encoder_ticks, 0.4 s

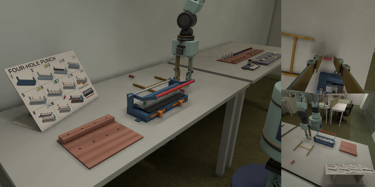R joints 74 31 128 0 21 103, 197 -561 54, 0 0 -100, -5 100 0, 52. Torso joints 37. Base. Camera 1211 103 486, -66 -65 -39, -70 71 0
2885,2405,3503,2053,2285,3223,52,37,0,0,2048

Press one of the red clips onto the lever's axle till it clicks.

2885,2425,3508,2054,2260,3239,52,37,0,0,2048
